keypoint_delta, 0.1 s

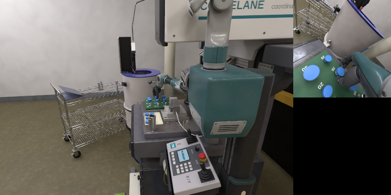R 71 545 1440, 0 100 0, -33 0 95, 35, tips 15 22 125, 24 72 126, 6 72 125, -10 41 62, -22 40 56. Base. Camera 610, -1 36 93, 100 3 0

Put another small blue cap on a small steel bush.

R499493499498501504501501495t500500500i500500500m500500500r500500502l500500502 B500500500
